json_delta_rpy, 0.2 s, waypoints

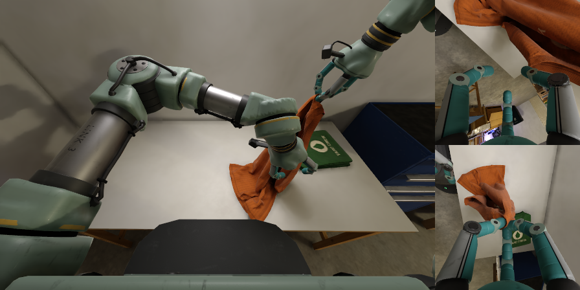R 528 -323 1300, 20 21 -96, 87 -48 7, 1, tips 0 -12 145, 3 4 142, -7 3 143. L 358 -229 1158, 12 -49 -86, 99 -2 15, 55, tips 0 35 147, 31 -18 147, -31 -18 146. Base. Head 0 48. Camera 106 -3 1542, 67 0 -75, 0 -100 0

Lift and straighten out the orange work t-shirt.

{"right": {"position": {"x": 0.0, "y": -0.6, "z": 0.1}, "rotation": {"roll": 0.4, "pitch": -0.6, "yaw": 0.0}, "grip": 0.08, "thumb": {"thumb_x": 0.0, "thumb_y": 19.1, "thumb_z": -11.3}, "index": {"index_x": -16.9, "index_y": -11.3, "index_z": -14.6}, "middle": {"middle_x": 21.4, "middle_y": -11.7, "middle_z": -16.6}}, "left": {"position": {"x": 8.5, "y": 62.8, "z": -41.9}, "rotation": {"roll": 7.4, "pitch": -1.5, "yaw": -5.6}, "thumb": {"thumb_x": 0.0, "thumb_y": 0.5, "thumb_z": 0.3}, "index": {"index_x": 0.1, "index_y": 0.0, "index_z": -0.1}, "middle": {"middle_x": 0.3, "middle_y": 0.3, "middle_z": -0.1}}, "base": {"forward": 0.0, "left": 0.4, "turn_left": 0.0}, "head": {"pan": -0.1, "tilt": 0.0}}
